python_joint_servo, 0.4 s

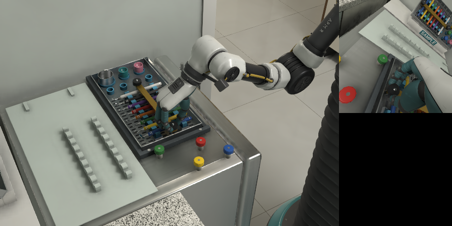R joints 24 12 101 6 -84 9, 552 -305 47, 3 0 -100, 99 -14 3, 15, tips 7 30 123, 24 58 124, 8 63 126, -10 40 62, -21 39 56. Torso joints 344. Base. Camera 1054 451 901, -41 -63 -67, -83 55 -1
arm.servo_j([0.423, 0.201, 1.761, 0.108, -1.470, 0.158])
arm.gripper.move(0.015)
arm.move_thumb(0.007, 0.030, 0.123)
arm.move_index(0.024, 0.058, 0.124)
arm.move_middle(0.008, 0.063, 0.126)
arm.move_ring(-0.010, 0.040, 0.062)
arm.move_little(-0.021, 0.039, 0.056)
torso.move(0.344)
base.move(0.000, 0.000, 0.000)

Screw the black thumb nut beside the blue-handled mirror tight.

arm.servo_j([0.444, 0.112, 1.720, -0.138, -1.492, 0.348])
arm.gripper.move(0.000)
arm.move_thumb(0.024, 0.061, 0.111)
arm.move_index(0.021, 0.048, 0.120)
arm.move_middle(0.005, 0.042, 0.116)
arm.move_ring(-0.010, 0.041, 0.057)
arm.move_little(-0.021, 0.040, 0.053)
